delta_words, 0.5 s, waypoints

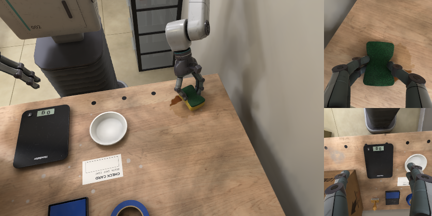R -416 432 341, 0 100 1, 98 0 20, 126, tips 0 -75 146, 12 74 147, -12 74 147. L 125 630 464, 27 86 -44, -86 0 -52, 40, tips 0 29 146, 12 -27 147, -12 -29 147. Camera 1293, 1 85 53, 100 -2 0

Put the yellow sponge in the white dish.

R left 1 near 1 tipaway 0 L left 53 down 2 near 15 tipaway 1 ccw 1 close 18t500489498i500506499m500508498
